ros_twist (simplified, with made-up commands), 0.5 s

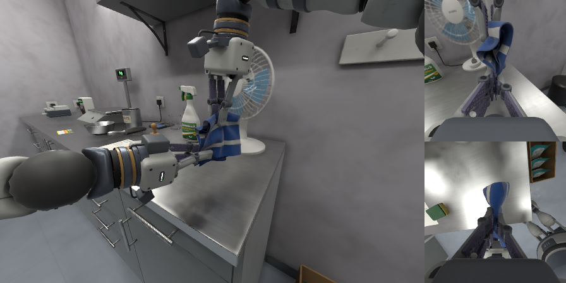R 478 -106 1100, 13 8 -99, -86 -49 -15, 5. L 461 -66 1022, 51 -85 -17, -86 -48 -18, 3. Camera 164 -20 1161, 92 -20 -34, -21 -98 0

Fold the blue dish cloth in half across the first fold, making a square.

right_twist: {linear: {x: 0.043, y: -0.024, z: -0.019}, angular: {x: 0.22, y: -0.37, z: 0.00}}
right_gripper: {position: 0.007}
left_twist: {linear: {x: 0.085, y: 0.001, z: 0.002}, angular: {x: 0.47, y: -0.53, z: -0.06}}
left_gripper: {position: 0.000}
